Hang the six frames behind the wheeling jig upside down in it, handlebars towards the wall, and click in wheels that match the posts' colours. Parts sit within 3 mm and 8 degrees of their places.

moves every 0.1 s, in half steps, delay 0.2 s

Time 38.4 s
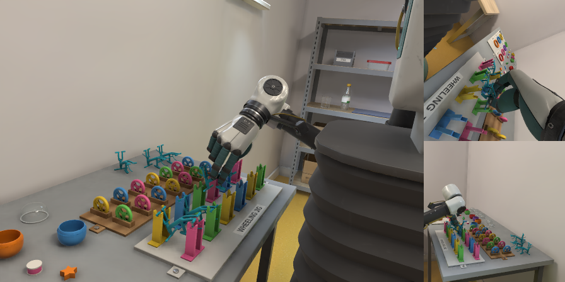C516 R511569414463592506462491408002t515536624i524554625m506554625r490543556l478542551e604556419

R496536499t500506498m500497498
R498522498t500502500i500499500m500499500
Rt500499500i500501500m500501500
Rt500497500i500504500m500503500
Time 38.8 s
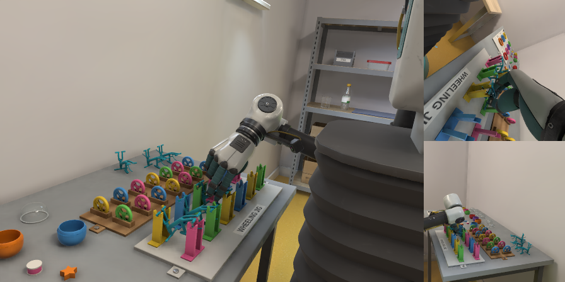C516 R510578415462592506463490408002t515536624i524553625m506554625r490543556l478542551e606556417

Rt500495500i500505500m500505500
Rt500491500i501511500m500511500r500498503l500498504
Rt500495500i500510500m500508500r500497504l500499503
Ri500506500r500498506l501498506
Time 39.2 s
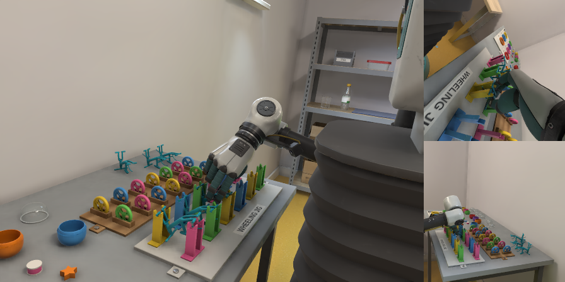C516 R511580415462592506463491408008t515533624i524557625m506557625r490543556l478542551e606556416

Rl501500503
Ri500499500l500500503
Rr500500502l500500502
Rr500500502
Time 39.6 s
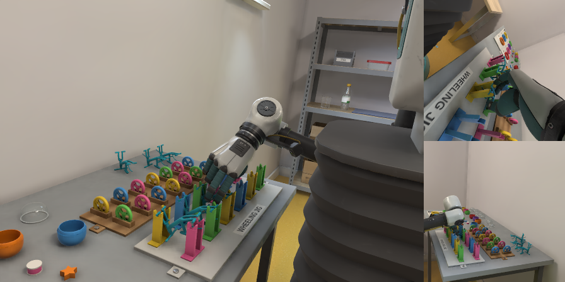C516 R511580415462592506463491408022t515528624i524566625m506565625r490540562l478540556e607556416

Rr500500502
Rr500500502l501500501
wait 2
R498464500l500499501
R495432503
R477416520502504500500
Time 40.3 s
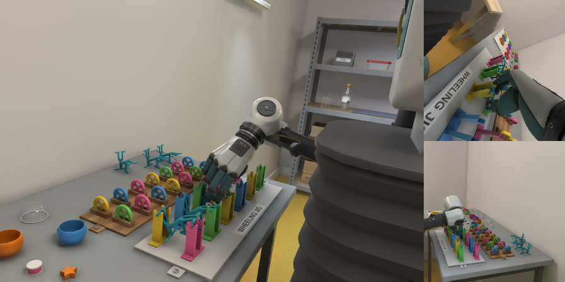C516 R511580415462592506463491408021t515528624i524565625m506565625r490540566l479540559e607556416

R455428537504510501500
R432456557506514501500
R419486568505516503500
R412504573507518504500
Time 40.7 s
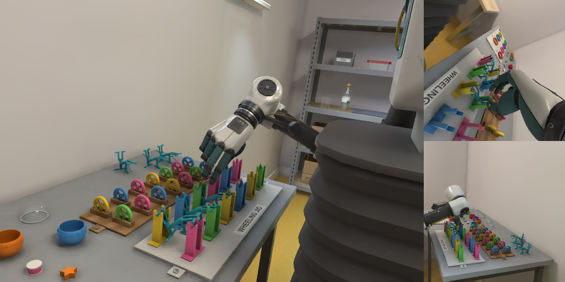C516 R507567418462592508460491409021t515528624i524565625m506565625r490540566l478539560e600555422

R415510571507518504500
R413512571507518504500
R412514573507518504500
R415516571507518504500
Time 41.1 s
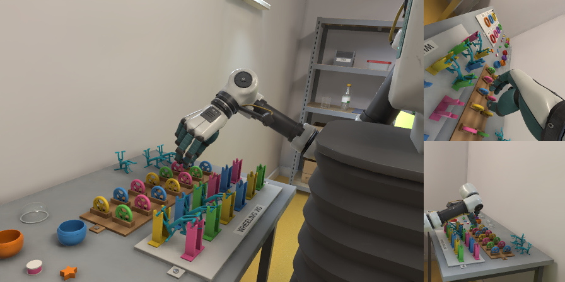C516 R491566433462591516450494414021t515528624i524565625m506565625r490540566l478539560e587552430

R415516571509518504500
R415516571509518506500
R415516571509520506500
R414516573507520504500
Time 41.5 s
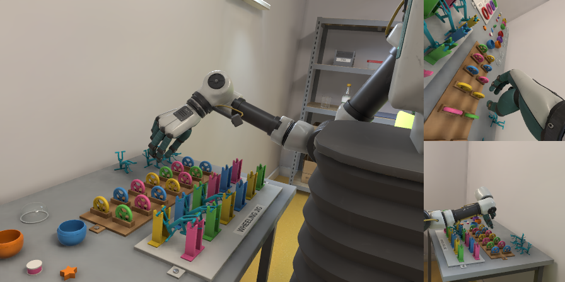C516 R474569448463589524440497420021t515528624i524565625m506565625r490540566l478539560e575547435

R417516570507518504500
R430512558507514504500
R447510544507512504500
R468504524
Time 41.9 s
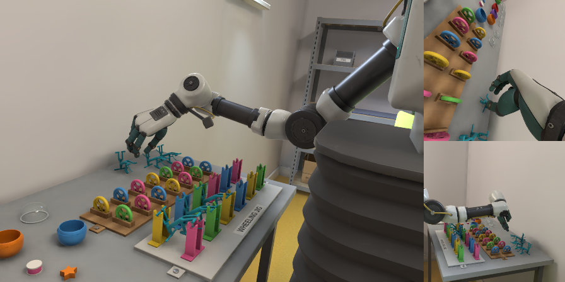C516 R457573462464587533431499428021t515528624i524565625m506565625r490540566l478539560e562538440

R486502509
hold
R500498500
R500496498
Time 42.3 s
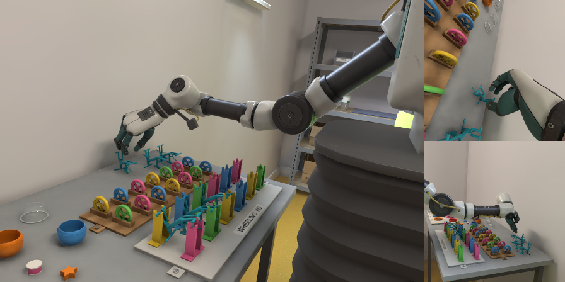C516 R449575469465586537427500432021t515528624i524565625m506565625r490540566l478539560e555532442

hold
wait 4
R503496497
hold
hold
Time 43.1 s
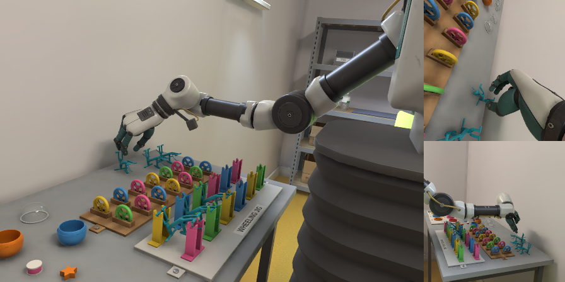C516 R449575469465586537427500432021t515528624i524565625m506565625r490540566l478539560e555532442

hold
R494520499500504500500
R488544499500506500500t500505500i500495500m500495500
R486556499
R487546501t500505500i500495500m500495500
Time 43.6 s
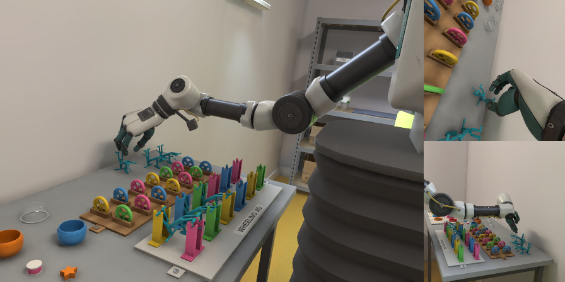C516 R449576469465586538426500432021t515528624i524565625m506565625r490540566l478539560e555532442

R494526501t500504500i500495500m500495500
R498508500t500504500i500495500m500495500
Rt500504500i500495500m500495500
Rt500505500i500495500m500495500
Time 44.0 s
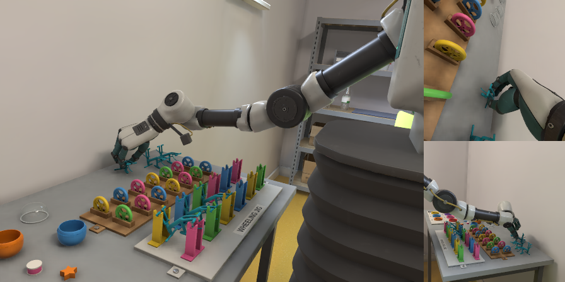C516 R447585470466586538425500434010t515534624i524559625m506559625r490540566l478539560e551529442

Rt500501500i500495500m500499500
Rt500504498i499499499m500498498
Rt501509496i498498498m500496497r500500498l501501498
Rt502514495i498497498m499495497r500500497
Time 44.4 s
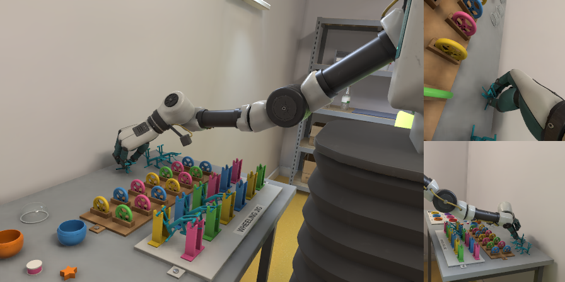C516 R447585470466586538425500434004t515536625i524554626m506555626r490540566l478539560e551528442

Rt501511497m499495498l501501497
Rr500500497l501500497
Rr500500497
R503478497l500500498
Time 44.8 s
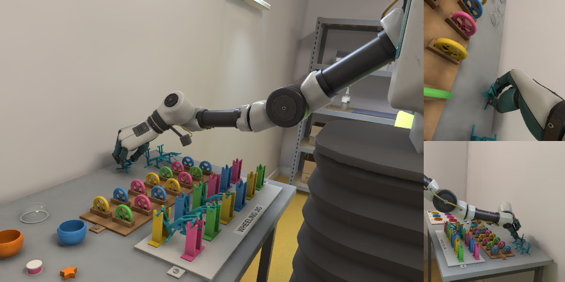C516 R446586470466586538425500434001t515538624i523554625m506555625r490540563l479540558e551528442

R508448493m500494497r500500497l500500498
R523424487500498500500
R547418474498494498500r500501497l500501498
R572432463495488497500
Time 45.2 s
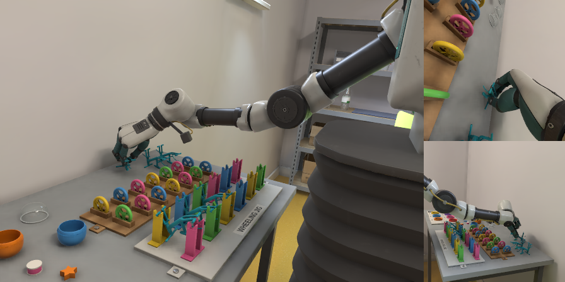C516 R447582470466586538425500434001t515538624i523554625m506555625r490540560l479540555e552530442

R590452453495484495500
R600470448493482494500r500501498l500501498
R604478445493480494500
R604480445493480494500
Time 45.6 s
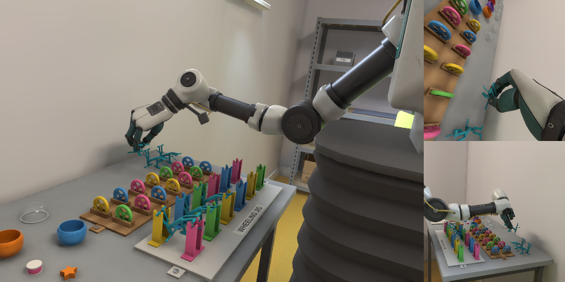C516 R459569464464587534430499429001t515538624i523554625m506555625r490541558l478541553e563538441

R602482445493480494500t500510497r500502499
R602482445493480494500
R602484445491480494500
R604486445493480494500
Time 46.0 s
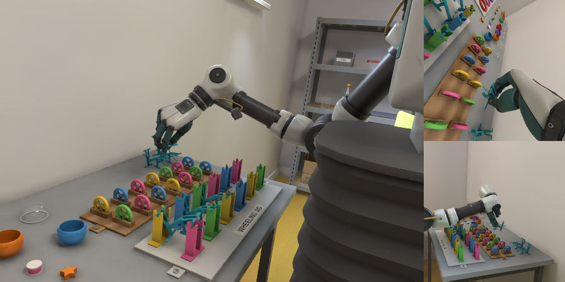C516 R478565453463589526439498421001t515538624i523554625m506555625r490542556l478541551e578546440

R604490447493480494500
R604494445493480494500
R604498445492480492500
R593500449493482494500
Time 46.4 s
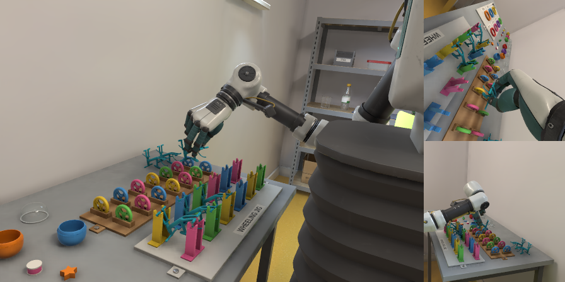C516 R498563443463591518450496414001t515538624i523554625m506555625r490543556l478541551e594549441

R575500457495486495500
R552500471497490497500
R528500484497494497500
hold
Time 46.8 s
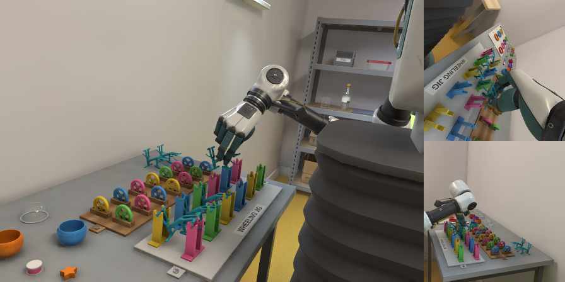C516 R516563433465593510460495409001t515538624i523554625m506555625r490543556l478541551e610548442

hold
R500498498
R500498498
hold
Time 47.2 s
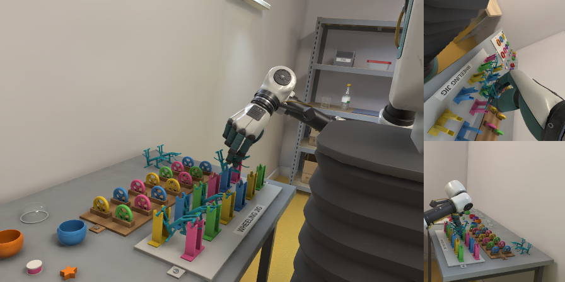C516 R520563431465593508462494408001t515538624i523554625m506555625r490543556l478541551e613548443

hold
hold
hold
R496498499
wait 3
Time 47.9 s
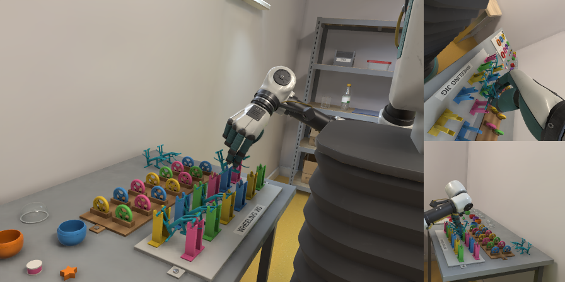C516 R520563431465594507462493408001t515538624i523554625m506555625r490543556l478541551e613548443

R500516500502496502500
R500534502503494507500
R500550502
R498550500502498502500
R498548498t499510497i500497499
